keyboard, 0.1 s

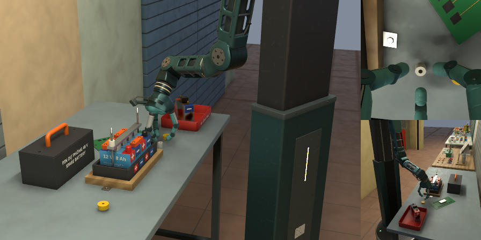R -70 631 1542, 0 100 0, 62 0 78, 39, tips 0 -28 152, 24 14 153, -24 14 152. Base. Camera 1450, 0 35 94, 100 0 0

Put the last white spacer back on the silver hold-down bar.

> f6 x1
